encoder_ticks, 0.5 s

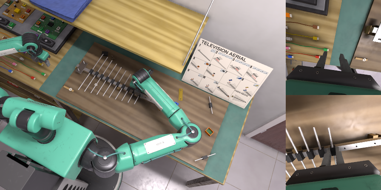R joints 81 46 -83 114 -95 93 67, 519 -191 65, -1 -1 -100, 0 -100 1, 15. L joints 93 82 -89 130 -87 93 -132, 413 383 122, 1 0 -100, 1 -100 0, 40. Torso joints 567. Base. Camera 7 -413 1343, 37 15 -92, 45 -89 4
2967,2573,1099,3347,962,3106,2814,15,3109,2983,1039,3527,1056,3101,549,40,567,0,0,2048

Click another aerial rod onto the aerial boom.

2962,2573,1097,3344,955,3099,2811,26,3108,2983,1038,3527,1055,3100,549,40,568,0,0,2048
